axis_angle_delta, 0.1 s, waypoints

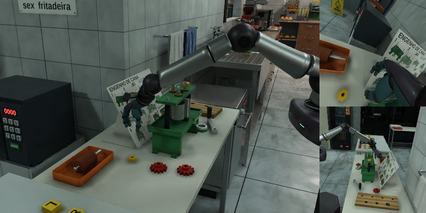R 773 -79 867, 0 0 -100, 69 -73 0, 51, tips 15 14 124, 23 80 125, 6 79 125, -10 40 66, -21 39 60. Base. Camera 612 1075 1380, 4 -94 -34, -100 -5 1

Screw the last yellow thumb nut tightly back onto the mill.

position: 0.4 4.5 -5.6; rotation: 0.12 -0.26 -0.96 0.9; gripper: 5.1; thumb: 0.0 -0.1 0.0; index: 0.1 0.0 0.0; middle: 0.0 0.0 0.0; ring: 0.0 0.0 0.0; little: 0.0 0.0 0.0
base: 0.0 0.0 -0.1
